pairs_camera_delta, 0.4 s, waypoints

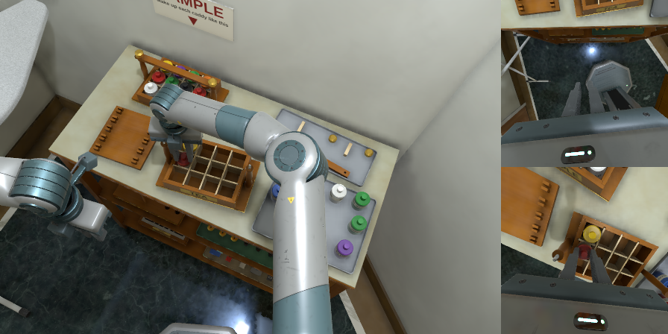R -189 -31 1125, -3 43 90, 100 8 0, 27. L -331 140 851, -3 43 90, 96 28 -10, 17. Base. Camera 1087, 3 -43 -90

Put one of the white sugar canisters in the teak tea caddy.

R: position x=+19 y=-22 z=-43 rotation rx=-0.1 ry=+0.0 rz=+0.0 grip=+3 | L: position x=+0 y=+0 z=+0 | base forward=+0 left=+0 turn_left=+0.0
